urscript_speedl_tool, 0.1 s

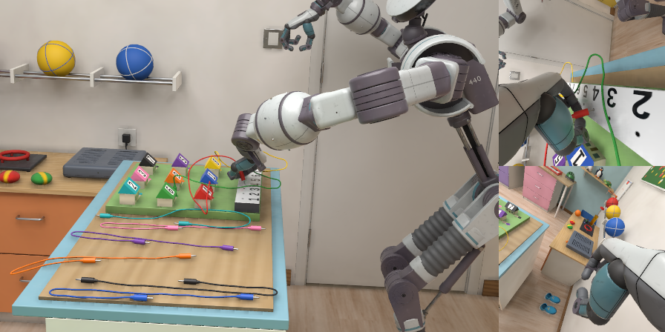R 197 287 2584, 0 100 -1, -99 1 10, 8, tips 24 38 133, 27 78 136, 8 54 93. L -13 607 1934, -51 76 40, -61 0 -79, 0, tips 24 -46 132, 28 -68 134, 9 -56 80. Base. Camera 688, 1 28 96, 100 -5 0

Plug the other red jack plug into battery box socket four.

speedl(in_tool([0.000, 0.000, 0.000, 0.00, 0.00, 0.00]), a=5) # right
rq_move(238) # right
set_thumb([0.000, 0.000, 0.000]) # right
set_index([0.000, 0.000, 0.000]) # right
set_middle([0.000, 0.000, 0.000]) # right
speedl(in_tool([0.013, -0.001, -0.023, 0.00, 0.00, 0.00]), a=5) # left
rq_move(255) # left
set_thumb([0.000, 0.000, 0.000]) # left
set_index([0.000, 0.000, 0.000]) # left
set_middle([0.000, 0.000, 0.000]) # left
set_base([0.000, 0.000, 0.00])
